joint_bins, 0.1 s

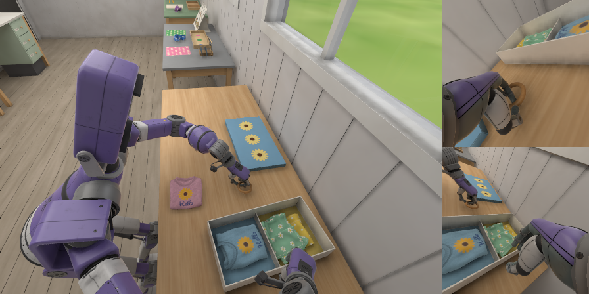R joints 108 62 -55 76 103 -75 -28, 590 -331 186, 0 13 -99, 75 65 8, 36, tips 15 21 124, 21 72 126, 4 72 125, -12 72 122. L joints 94 40 -68 103 49 -63 32, 578 74 24, 4 -2 -100, -87 49 -4, 1, tips 18 -34 106, 19 -57 108, 7 -45 63, -10 -43 56. Torso joints 339. Base. Camera 346 -465 841, 17 69 -70, 98 -20 4

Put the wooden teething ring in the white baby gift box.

128 128 128 128 128 128 128 96 128 128 128 128 128 128 128 128 128 128 128 128 130 128 128 129 129 127 128 0 128 128 128 128 128 128 128 128 128 128 128 128 128 128 128 128
